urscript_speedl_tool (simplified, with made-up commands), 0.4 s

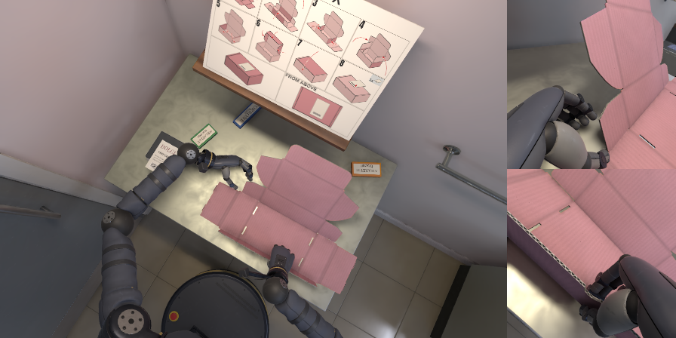R 76 1207 -53, -4 99 -13, 32 14 94, 0, tips 16 36 123, 20 51 124, 5 49 126, -13 47 122, -28 49 110. L -36 1195 216, 44 64 -64, -84 3 -54, 44, tips 16 -17 125, 21 -76 126, 4 -76 125, -12 -77 122, -27 -79 109. Base. Camera 1231, 0 98 22, 100 0 0

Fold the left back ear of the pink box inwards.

right: speedl(in_tool([0.000, 0.002, 0.000, 0.00, 0.00, 0.00]), a=5)
right: rq_move(255)
right: set_thumb([0.000, 0.000, 0.000])
right: set_index([0.000, 0.000, 0.000])
right: set_middle([0.000, 0.000, 0.000])
right: set_ring([0.000, 0.000, 0.000])
right: set_little([0.000, 0.000, 0.000])
left: speedl(in_tool([0.001, -0.007, -0.004, 0.00, 0.00, 0.00]), a=5)
left: rq_move(138)
left: set_thumb([0.000, 0.000, 0.000])
left: set_index([0.000, 0.000, 0.000])
left: set_middle([0.000, 0.000, 0.000])
left: set_ring([0.000, 0.000, 0.000])
left: set_little([0.000, 0.000, 0.000])
set_base([0.000, 0.000, 0.000])
